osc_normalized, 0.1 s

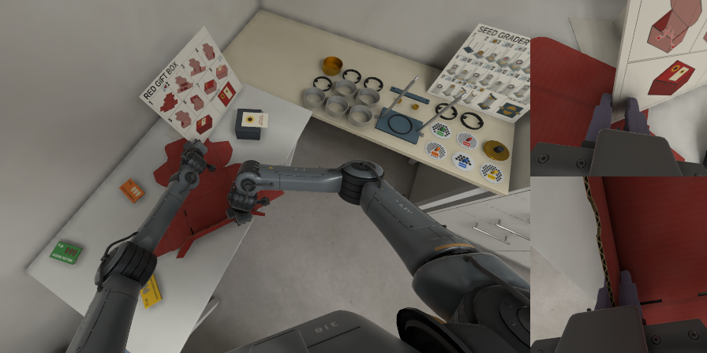R 372 49 29, -5 24 -97, 99 16 -1, 7. L 740 146 40, 79 4 -61, 25 -93 27, 20. Base. Camera 214 -16 808, 35 -11 -93, -30 -95 0

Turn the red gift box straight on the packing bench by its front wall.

[-0.014, -0.003, 0.002, -0.006, 0.018, 0.006, 1.00, 0.003, 0.005, 0.000, 0.000, 0.000, 0.000, 0.60, 0.000, 0.000, 0.000]
